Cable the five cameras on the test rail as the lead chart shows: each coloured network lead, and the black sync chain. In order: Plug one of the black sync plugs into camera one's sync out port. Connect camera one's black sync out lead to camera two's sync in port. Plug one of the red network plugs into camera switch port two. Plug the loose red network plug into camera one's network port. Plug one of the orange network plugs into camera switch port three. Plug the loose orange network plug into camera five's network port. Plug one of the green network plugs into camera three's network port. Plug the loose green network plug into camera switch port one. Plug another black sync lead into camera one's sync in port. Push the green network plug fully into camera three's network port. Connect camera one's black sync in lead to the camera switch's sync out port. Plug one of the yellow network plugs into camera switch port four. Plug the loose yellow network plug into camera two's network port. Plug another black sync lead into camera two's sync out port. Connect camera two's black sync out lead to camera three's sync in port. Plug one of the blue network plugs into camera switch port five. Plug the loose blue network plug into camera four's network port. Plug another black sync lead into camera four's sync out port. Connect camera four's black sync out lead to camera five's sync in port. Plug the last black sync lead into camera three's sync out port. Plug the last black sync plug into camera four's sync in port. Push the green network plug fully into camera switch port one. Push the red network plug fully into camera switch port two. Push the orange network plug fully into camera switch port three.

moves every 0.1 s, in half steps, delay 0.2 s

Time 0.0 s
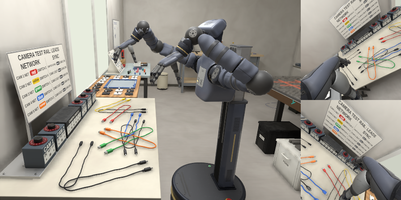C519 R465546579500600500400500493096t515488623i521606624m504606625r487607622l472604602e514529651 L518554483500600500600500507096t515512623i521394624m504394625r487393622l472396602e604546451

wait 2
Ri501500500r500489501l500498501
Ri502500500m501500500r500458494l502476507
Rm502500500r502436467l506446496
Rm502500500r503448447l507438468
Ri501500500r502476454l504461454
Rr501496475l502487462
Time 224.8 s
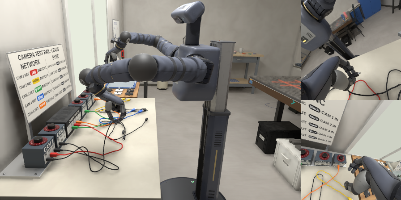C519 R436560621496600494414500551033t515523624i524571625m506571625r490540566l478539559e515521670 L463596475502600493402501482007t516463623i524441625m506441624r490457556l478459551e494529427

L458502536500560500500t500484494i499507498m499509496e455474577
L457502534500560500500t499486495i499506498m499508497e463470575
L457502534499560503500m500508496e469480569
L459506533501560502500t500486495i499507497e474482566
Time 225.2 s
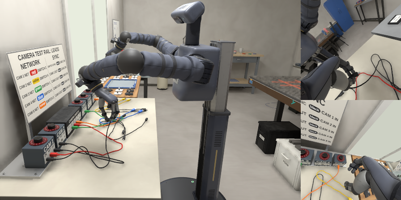C519 R436560621497600494414500551033t515523624i524571625m506571625r490540566l478539559e515521670 L453596482499600493404501528007t516463623i524441625m506441625r490457556l478459551e484527442

L457510534500562500500m500509496e479482566
L455512535498562501500t500487495i499505498m500508496e480494561
L455516535499560503500t500484494i499506498m500509496e485500551
L455524535501558502500t501481492i498508497m500510495
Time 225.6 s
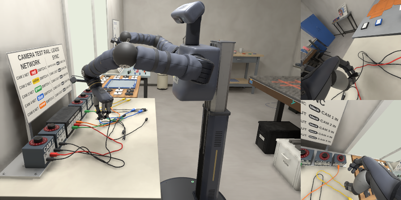C519 R436560621496600494414500551033t515523624i524571625m506571625r490540566l478539559e515521670 L444598490496600495426501567007t515463623i524442625m506441625r490457556l478459551e478523457

L457530534500558500500t501478491i498509497m499512494
L459540533500558500500e489526531
L460546531501556502500
L461548525501550502500t501479491
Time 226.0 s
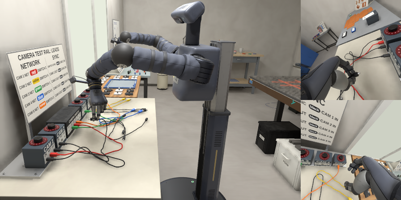C519 R436560621496600494414500551033t515523624i524571625m506571625r490540566l478539559e515521670 L434603498494600497462501592006t515463623i523441625m506441625r490457556l478459551e474524467

L463546520501542502500t501480492
L464540513501530502500
L463534504501518502500t501482493i499509497m500511495e494536510
L467520502e497532506
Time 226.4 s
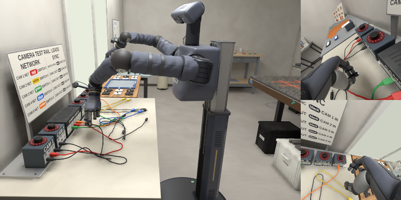C519 R436560621496600494414500551033t515523624i524571625m506571625r490540566l478539559e515522670 L425613503493600499496501600006t515462623i523441625m506441625r490457556l478459551e472530473

L475510500i499508497e498522505
L486502499t500486495i499506498m500509496e499512503
L496500497500500500500t500489496i499504498m500507496
Li499504499m499507497
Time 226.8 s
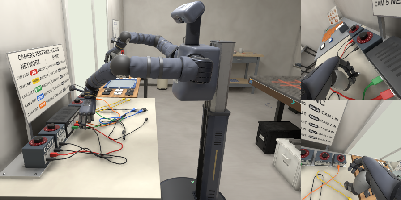C519 R436560621497600494414500551033t515523624i524571625m506571625r490540566l478539559e515521670 L419617503493600500501500600007t516463623i524441625m506441625r490457556l478459551e472537475

Lt500489496
Lt500488496m499508497
Li499506498m500509496
hold
